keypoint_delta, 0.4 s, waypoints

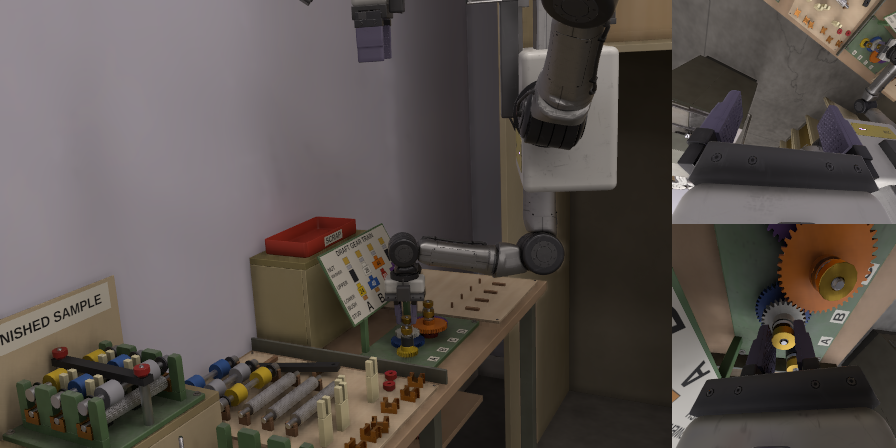R 128 679 1790, 0 100 0, 98 0 -18, 25. L 59 26 1225, 0 100 0, 17 0 98, 94. Base. Camera 756, -2 23 97, 100 7 0

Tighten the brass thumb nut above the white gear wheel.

R500500500486500503515500497
